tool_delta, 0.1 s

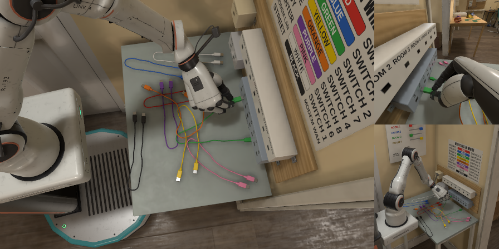R 135 805 362, 60 79 8, 10 2 -99, 0, tips 21 55 176, 23 77 178, 9 62 98, -14 57 88, -30 57 79. Camera 920, -1 95 32, 100 1 0

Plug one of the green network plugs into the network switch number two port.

R507495499t501506498i501494498m500500496r500501496l500501497
